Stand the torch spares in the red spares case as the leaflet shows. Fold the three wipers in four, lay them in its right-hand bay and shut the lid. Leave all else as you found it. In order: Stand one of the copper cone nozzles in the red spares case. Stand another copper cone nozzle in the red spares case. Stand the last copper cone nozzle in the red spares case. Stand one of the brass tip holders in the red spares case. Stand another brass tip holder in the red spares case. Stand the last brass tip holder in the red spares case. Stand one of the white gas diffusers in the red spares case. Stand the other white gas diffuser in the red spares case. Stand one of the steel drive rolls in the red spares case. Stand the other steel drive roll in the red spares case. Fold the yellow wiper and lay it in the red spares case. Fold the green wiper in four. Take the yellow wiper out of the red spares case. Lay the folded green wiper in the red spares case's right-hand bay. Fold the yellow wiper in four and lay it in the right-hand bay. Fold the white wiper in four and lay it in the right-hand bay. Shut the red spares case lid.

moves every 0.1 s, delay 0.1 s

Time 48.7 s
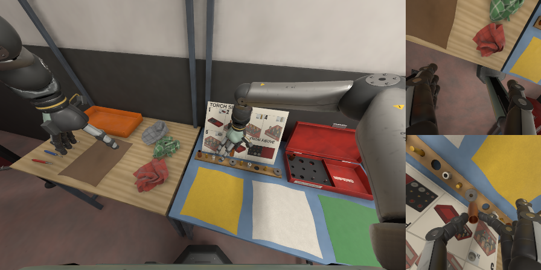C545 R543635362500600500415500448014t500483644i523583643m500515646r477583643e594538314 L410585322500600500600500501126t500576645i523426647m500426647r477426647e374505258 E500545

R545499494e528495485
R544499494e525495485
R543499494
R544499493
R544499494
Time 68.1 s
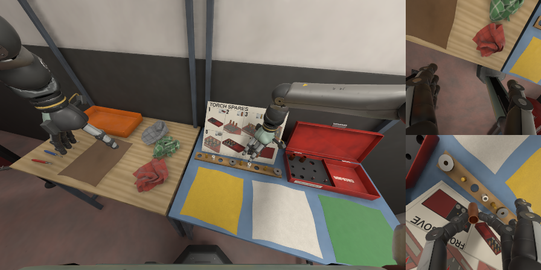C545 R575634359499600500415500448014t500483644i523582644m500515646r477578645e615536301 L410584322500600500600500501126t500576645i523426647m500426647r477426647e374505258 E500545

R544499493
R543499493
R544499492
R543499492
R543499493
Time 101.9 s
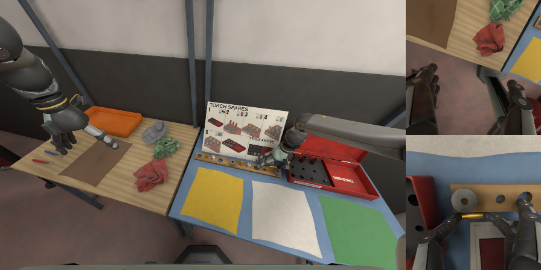C545 R597662355495600501401495516039t500469645i523583643m500526647r477583643e625558293 L410585322500600500600500501126t500576645i523426647m500426647r477426647e374506258 E500545

hold
Ri500495502r500497501
R500499499
R501497499
R501496499
R501495499
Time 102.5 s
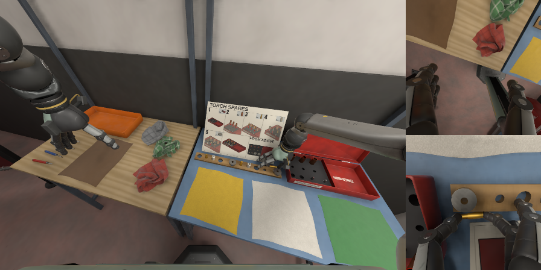C545 R597662355495600501401495517039t500469645i523579644m500526647r477579645e626557293 L410585322500600500600500501126t500576645i523426647m500426647r477426647e373506258 E500545

R500494499
R499494499
R499496499
R500497499
hold
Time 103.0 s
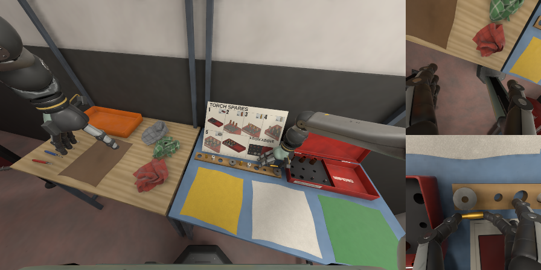C545 R597660355496600500401496517039t500469645i523578645m500526647r477578645e626556293 L410585322500600500600500501126t500576645i523426647m500426647r477426647e373506258 E500545

hold
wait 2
R500497499
R500494499
R500491499
R499489499
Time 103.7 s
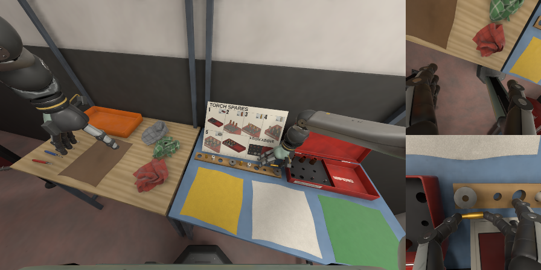C545 R597658355496600501401495517039t500469645i523578645m500526647r477578645e626556292 L410585322500600500600500501126t500576645i523426647m500426647r477426647e373506258 E500545

R498487495
R497488491
R496491486500498500500
R495496481
R493498478500498500500
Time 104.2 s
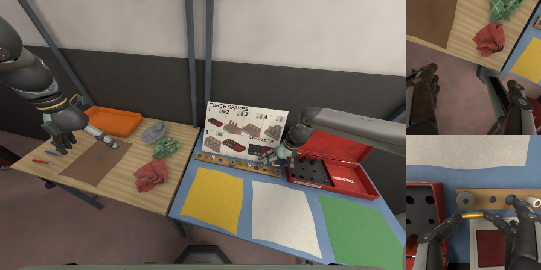C545 R596653349496600501401496515039t500469645i523578645m500526647r477578645e630554288 L410585322500600500600500501126t500576645i523426647m500426647r477426647e373506258 E500545

R493499477500498500500
R492499476500498500500
R492500476500498500500
R490500477500498500500
R488499479500498501500
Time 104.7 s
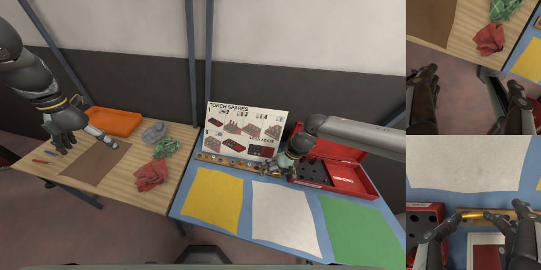C545 R591653337496600501401496511039t500469645i523578645m500526647r477578645e634554281 L410585322500600500600500501126t500576645i523426647m500426647r477426647e373506258 E500545

R484499482500498501500e501498499 Le501499501
R481500485500498500500
R479500488500498500500
R478500489500498500500
R478500490500498500500
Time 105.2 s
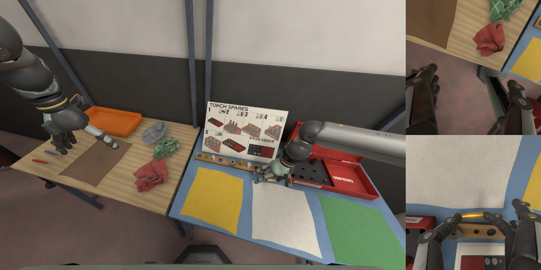C545 R581653330496600501400496507039t500469645i523578645m500526647r477578645e634554282 L410585322500600500600500501126t500576645i523426647m500426647r477426647e374505258 E500545

R478500490500498500500
R477500490500498500500
R477500490500498501500
R478500490500498501500
R478500489500498500500e489500515
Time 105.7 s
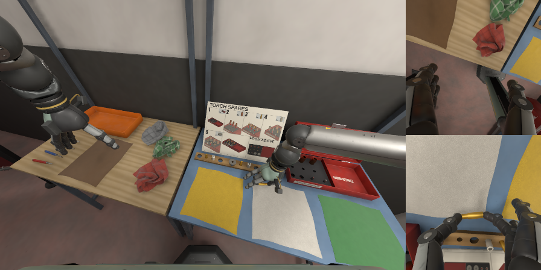C545 R569654324495600501400495503039t500469645i523578645m500526647r477578645e630556288 L410585322500600500600500501126t500576645i523426647m500426647r477426647e374505258 E500545

R478500489e488498516
R478499490500498500500
R480500491
R481501491500498500500
R485504493
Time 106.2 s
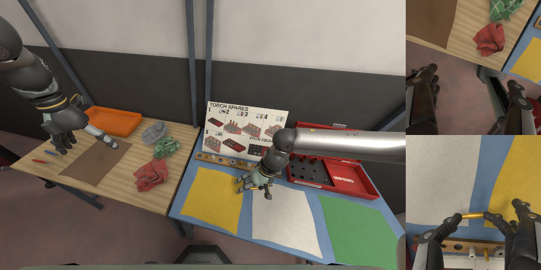C545 R557654319496600501400496500039t500469645i523578645m500526647r477578645e624555295 L410585322500600500600500501126t500576645i523426647m500426647r477426647e374505258 E500545

R489507495500499501500
R494509496
R498509497
R500508499500500500500
R501506500
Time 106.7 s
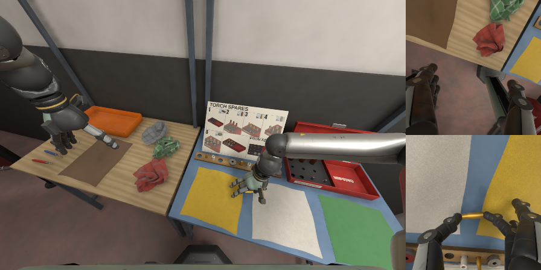C545 R554659318495600500400495499039t500469645i523578645m500526647r477578645e621559298 L410585322500600500600500501126t500576645i523426647m500426647r477426647e374505258 E500545

hold
hold
hold
R500500498
R501501498
R502502499
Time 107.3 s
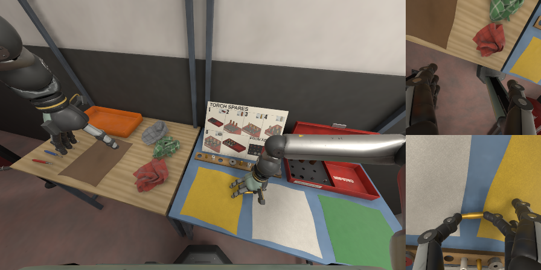C545 R554660318495600500400495499039t500469645i523578645m500526647r477578645e622559297 L410585322500600500600500501126t500576645i523426647m500426647r477426647e374505258 E500545

R502502499
R501502499
R500502499
R500503499
R500503499
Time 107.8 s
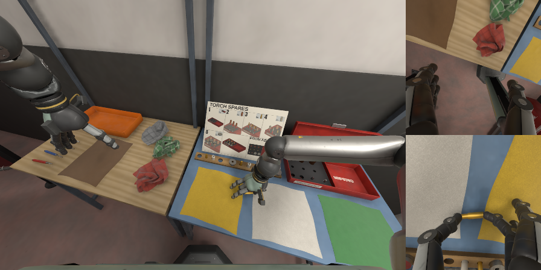C545 R555662318495600500400495499039t500469645i523578645m500526647r477578645e622560297 L410585322500600500600500501126t500576645i523426647m500426647r477426647e374505258 E500545

R500502499
R500499499t500510498m500486496r500499500
hold
hold
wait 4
Rt500508498i500503499m500488496r500503499
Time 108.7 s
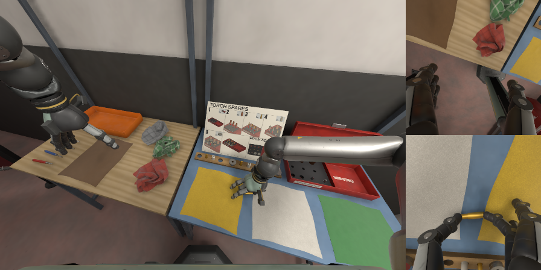C545 R555662318495600500400495499039t500469645i523578645m500526647r477577645e621560297 L410585322500600500600500501126t500576645i523426647m500426647r477426647e374505258 E500545

Rt500503499i500513493m500496498r500513493
Rt500498500i500516491m500505500r500520489
Rt500496500i500518489m500507500r500519488
Rt500496500i500515489m500507500r500515489
Ri500510492r500506494
Rm500502500r500503498
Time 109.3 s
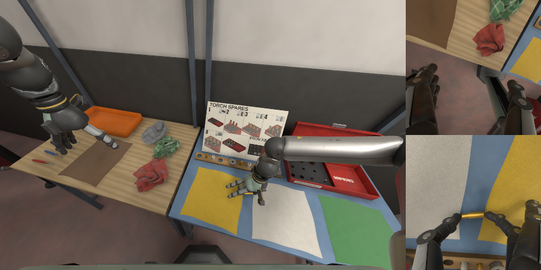C545 R555662318495600500400495499048t500466645i523599632m500533646r477598633e621560297 L410585322500600500600500501126t500576645i523426647m500426647r477426647e374505258 E500545

Rt500499500r500503498
Rm500499500r500504496
hold
Rr500503497
Rr500502498
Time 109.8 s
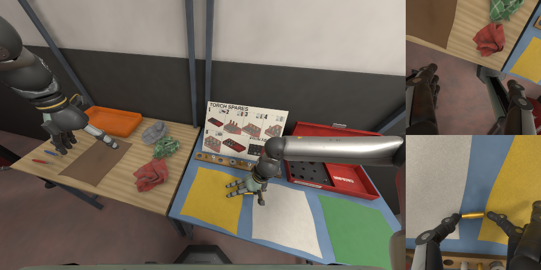C545 R555662318495600500400495499050t500465645i523602629m500533646r477598633e621560297 L410585322500600500600500501126t500576645i523426647m500426647r477426647e374505258 E500545

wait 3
R501494499r500502498
R501490499
R500488499
R499489499r500503498
R500493499
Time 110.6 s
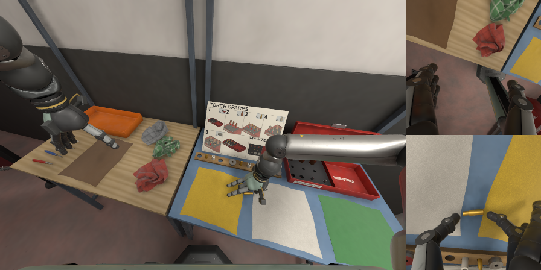C545 R555658318495600500400495499050t500465645i523602629m500533646r477596635e622558297 L410585322500600500600500501126t500576645i523426647m500426647r477426647e374505258 E500545

Rr500504497
Rr500505496
hold
R500498499t500502500m500498500
R500495499t500505500m500495500
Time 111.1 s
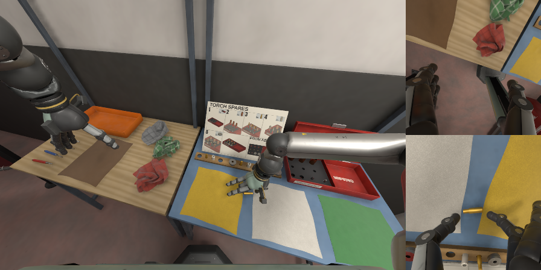C545 R555657318495600500400495499050t500465645i523602629m500533646r477602630e622558297 L410585322500600500600500501126t500576645i523426647m500426647r477426647e374505258 E500545

R500491500t500508500m500492500
R501489500500501500500t500511500m500489500
R502489499499502501500t500503499i500499501m500496499r500499501
R502493499498505502500t500501500i500501500m500499500r500500499
R502497500496508504500t500502500m500499500r500500499
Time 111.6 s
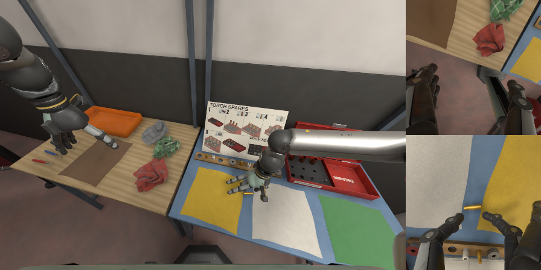C545 R555653318494600500400494502032t500474645i523602629m500524646r477602629e624556295 L410585322500600500600500501126t500576645i523426647m500426647r477426647e374505258 E500545

R502499500495510505500t500500501m500499500r500501499
R502499499495512505500t500504500i500498502m500494499r500499501
R501499499494513506500t500501500i500501499m500499500r500501500
R502499500494514506500i500501499
R502499499494514506500t500504499i500500499m500496499r500499501
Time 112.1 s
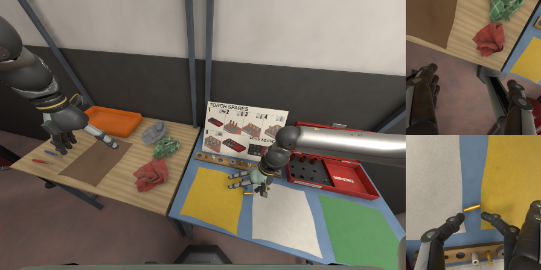C545 R555652318484598492404486524028t500475645i523601630m500521646r477603629e628557290 L410585322500600500600500501126t500576645i523426647m500426647r477426647e374505258 E500545

R502499499494514507500t500501500i500501499m500500501r500499500
R502499499494514507500t500502500m500498500
R503499499493514507500t500505499i500501499m500494499r500498502
R503499500493514507500t500501500i500503497m500499500r500501499
R502499499494514506500i500504497m500501500e507500488
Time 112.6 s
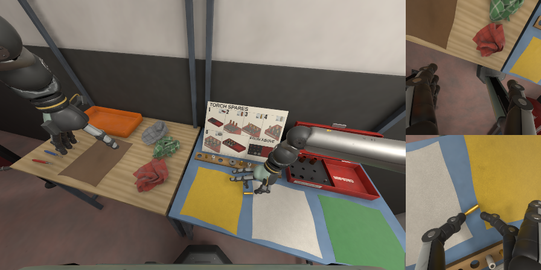C545 R556652318469594486416480551022t500478644i523599632m500518646r477602630e633560283 L410585322500600500600500501126t500576645i523426647m500426647r477426647e374505258 E500545

R502499499494515506500m500504501
R502499499494515507500r500502498
R502500499494514507500i500501499r500502498
R503500499494514507500
R502499499493514507500
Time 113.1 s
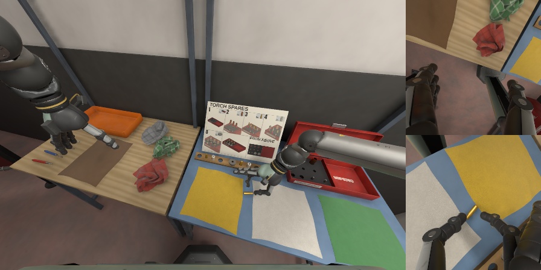C545 R557652318454587486436478574025t500478644i523603629m500521646r477598633e637561276 L410585322500600500600500501126t500576645i523426647m500426647r477426647e374505258 E500545

R502499499493514507500
R502500498494514506500r500503498
R502500498494515506500
R502500498494515507500r500504496
R502500498494514507500r500504496
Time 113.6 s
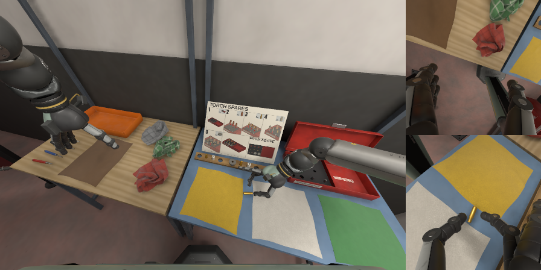C545 R558651318440579490462483591025t500478645i523603629m500521646r477599632e641563267 L410585322500600500600500501126t500576645i523426647m500426647r477426647e374505258 E500545

R501500499494514507500r500503497
R501500499494514507500
R501500499494513506500
R501500499495512505500
R500502498496510505500
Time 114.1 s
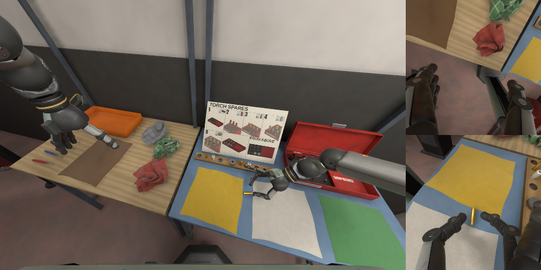C545 R558652318429570498488491599025t500478645i523603629m500521646r477602629e643563260 L410585322500600500600500501126t500576645i523426647m500426647r477426647e374505258 E500545

R500504498497508504500
R498509499498505502500
R496513500
R495513501
R497511500
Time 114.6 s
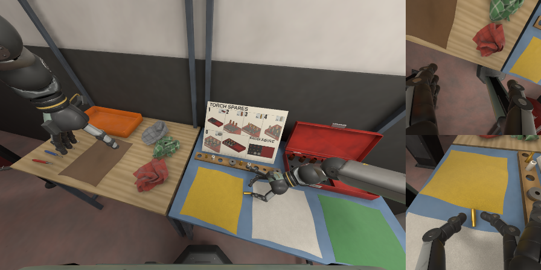C545 R557656319426567502498495600025t500478645i523603629m500521646r477602629e643566261 L410585322500600500600500501126t500576645i523426647m500426647r477426647e374505258 E500545

R498505499
hold
R500499499
hold
hold
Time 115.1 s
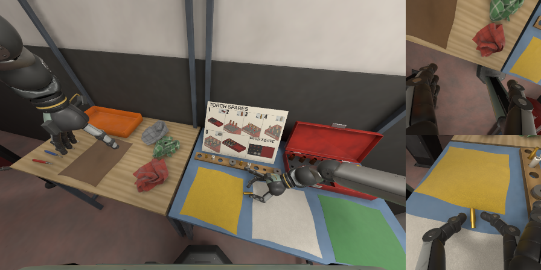C545 R557658319426567502498495600025t500478645i523603629m500521646r477602629e642566261 L410585322500600500600500501126t500576645i523426647m500426647r477426647e374505258 E500545

R499501499
R499502499
R500503499
R500503499500499500500
R499503498
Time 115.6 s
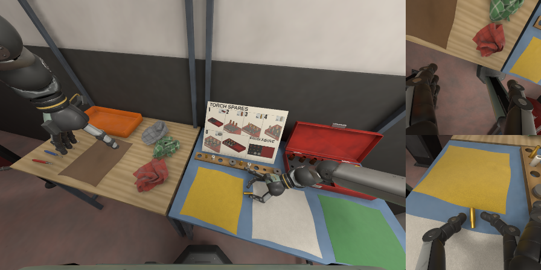C545 R557660319426567502498495600025t500478645i523603629m500521646r477602629e642567262 L410585322500600500600500501126t500576645i523426647m500426647r477426647e374505258 E500545

R499503498
R499503499
R500503499e499499503
R500503499e499499503
R500503500e499500502
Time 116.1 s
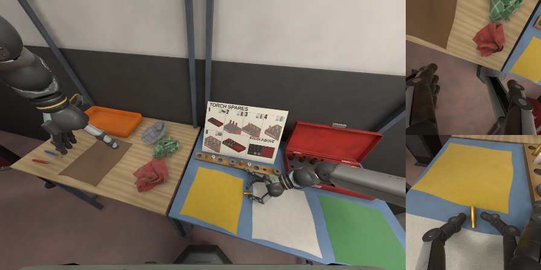C545 R556662319426567502497495600025t500478645i523603629m500521646r477602629e641567263 L410585322500600500600500501126t500576645i523426647m500426647r477426647e374505258 E500545

R500503499e499501502
R500503499e499501502
R500499499
Rt500499501
hold
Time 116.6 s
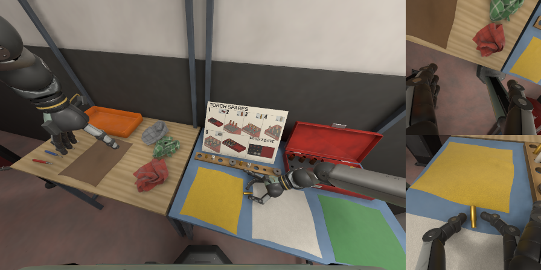C545 R556663319426567501497495600025t500478645i523603629m500521646r477602629e641568264 L410585322500600500600500501126t500576645i523426647m500426647r477426647e374505258 E500545

hold
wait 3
R500494499t500499500
R500489499
R499487499
R499488499
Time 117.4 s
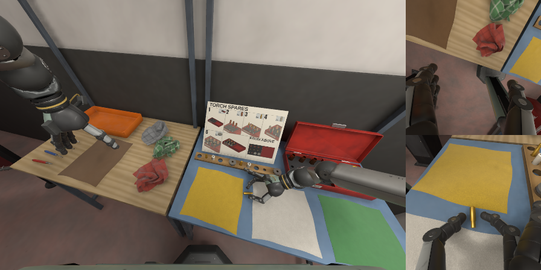C545 R557660318426567502497495600026t500477645i523603629m500521646r477602629e642566262 L410585322500600500600500501126t500576645i523426647m500426647r477426647e374505258 E500545

R500492499
hold
hold
hold
Rt500498501m500503501
Rt500488504m500515504
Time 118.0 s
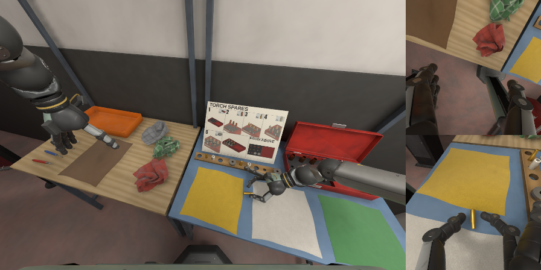C545 R556657318426567501497495600027t500477645i523603629m500521647r477602629e642566261 L410585322500600500600500501126t500576645i523426647m500426647r477426647e374505258 E500545

Rt500469505m500529504
Rt500456501m500544500
Rt500457497m500540497
hold
Rt500485496
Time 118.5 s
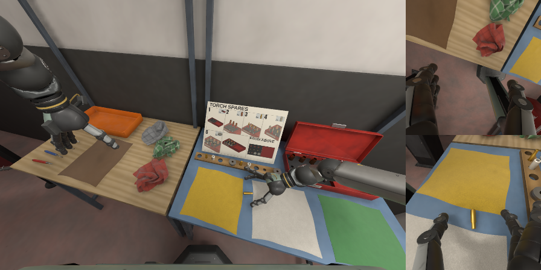C545 R556657318426567501497495600121t500431648i523603629m500570648r477602629e642566261 L410585322500600500600500501126t500576645i523426647m500426647r477426647e374505258 E500545

Rt500493497m500504498
Rt500495498
Rt500501499m500498500
Rt500505499m500494500
Rt500510500m500491500
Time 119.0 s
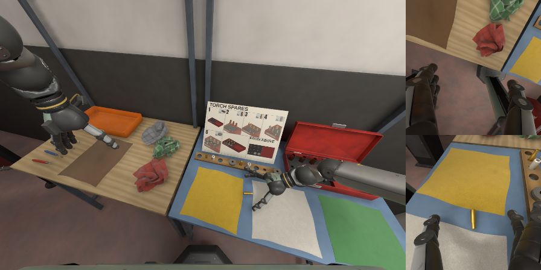C545 R556657318426567501497495600126t500428646i523603629m500571647r477602629e642566261 L410585322500600500600500501126t500576645i523426647m500426647r477426647e374505258 E500545

Rt500510499m500489499
Rt500510499m500490499
Rt500508500m500490500
Rt500507500m500489500
Rt500506500m500489500
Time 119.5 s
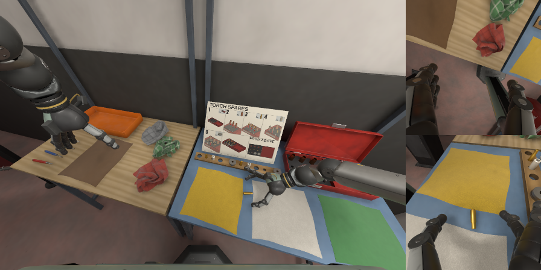C545 R556657318426567501497495600097t500440645i523603629m500555647r477602629e642566261 L410585322500600500600500501126t500576645i523426647m500426647r477426647e374505258 E500545

Rt500506500m500488499
Rt500507499m500488494
Rt500508500m500488490
Rt500509499m500489486
Rt500509497m500490489
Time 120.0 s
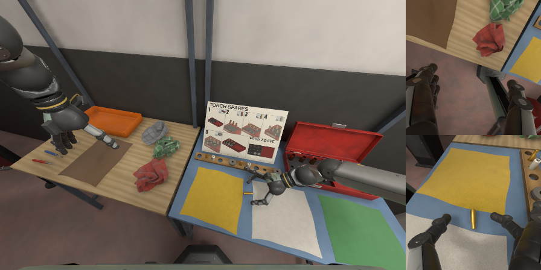C545 R556657318426567501497495600068t500450645i523603629m500536637r477602629e642566261 L410585322500600500600500501126t500576645i523426647m500426647r477426647e374505258 E500545

Rt500509494m500490493
Rt500509491m500490498
Rt500509488m500494499
Rt500510489m500495500
Rt500510492m500495500
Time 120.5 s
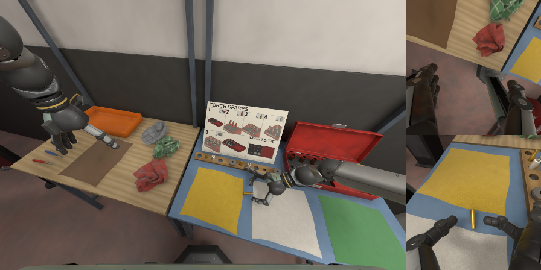C545 R556657318426567501497495600041t500465633i523603629m500524631r477602629e642566261 L410585322500600500600500501126t500576645i523426647m500426647r477426647e374505258 E500545

Rt500508496m500496500
Rt500507499
Rt500506500
Rt500502501
Rt500503499i500498502m500496498r500498502
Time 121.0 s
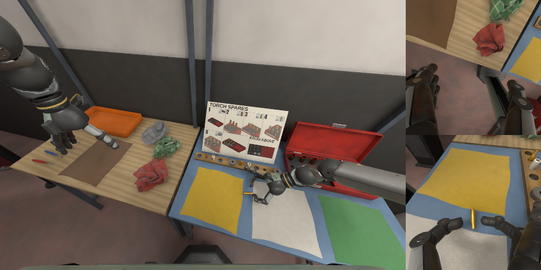C545 R556657318426567501497495600028t500474629i523603629m500520631r477602629e642566261 L410585322500600500600500501126t500576645i523426647m500426647r477426647e374505258 E500545

Rt500501500i500500499m500499500r500501500
Rt500504500m500501500
Rt500502500i500499500m500499500r500499500
Ri500502498m500501500r500499500
Rt500502500i500502498r500502498
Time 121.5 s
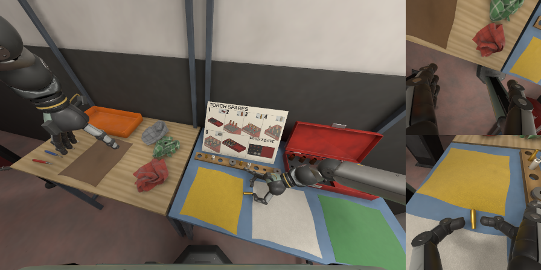C545 R556657318426567501497495600024t500477629i523598633m500519630r477599632e642566261 L410585322500600500600500501126t500576645i523426647m500426647r477426647e374505258 E500545

Ri500502498
Ri500502498r500504496
Rr500504496
Ri500505495
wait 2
R506488501
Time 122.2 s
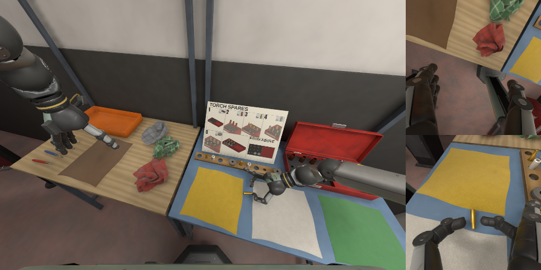C545 R556657318426567501497495600023t500478629i523597634m500520630r477600631e642566261 L410585322500600500600500501126t500576645i523426647m500426647r477426647e374505258 E500545

R514477503
R524476508501497500500
R531480512500494500500
R531484514500494500500
R526488513500495500500
